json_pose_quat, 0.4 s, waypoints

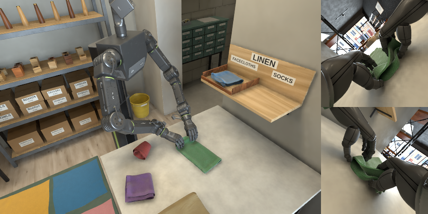R 460 -157 14, 41 6 -91, 91 -5 41, 3, tips 13 33 104, 18 49 105, 4 49 105, -11 45 103, -24 46 92. L 498 -93 24, 24 -33 -92, -60 69 -40, 36, tips 13 -15 104, 18 -64 105, 3 -64 105, -11 -65 102, -23 -66 92. Base. Camera 756 -932 907, -38 72 -58, 90 42 -8
{"right": {"position": [0.460, -0.157, 0.014], "rotation": [0.123, 0.703, 0.678, 0.175], "gripper": 0.003, "thumb": [0.013, 0.033, 0.104], "index": [0.018, 0.049, 0.105], "middle": [0.004, 0.049, 0.105], "ring": [-0.011, 0.045, 0.103], "little": [-0.024, 0.046, 0.092]}, "left": {"position": [0.498, -0.093, 0.024], "rotation": [0.057, -0.338, 0.918, -0.198], "gripper": 0.036, "thumb": [0.013, -0.015, 0.104], "index": [0.018, -0.064, 0.105], "middle": [0.003, -0.064, 0.105], "ring": [-0.011, -0.065, 0.102], "little": [-0.023, -0.066, 0.092]}, "base": [0.000, 0.000, 0.000]}

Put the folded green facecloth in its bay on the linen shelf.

{"right": {"position": [0.459, -0.158, 0.013], "rotation": [0.123, 0.705, 0.676, 0.175], "gripper": 0.000, "thumb": [0.014, 0.042, 0.100], "index": [0.018, 0.045, 0.103], "middle": [0.004, 0.045, 0.104], "ring": [-0.011, 0.044, 0.102]}, "left": {"position": [0.499, -0.092, 0.022], "rotation": [0.052, -0.335, 0.922, -0.185], "gripper": 0.029, "thumb": [0.013, -0.022, 0.103], "index": [0.018, -0.061, 0.105], "middle": [0.003, -0.062, 0.105], "ring": [-0.011, -0.059, 0.102], "little": [-0.023, -0.060, 0.092]}, "base": [0.001, 0.000, 0.000]}
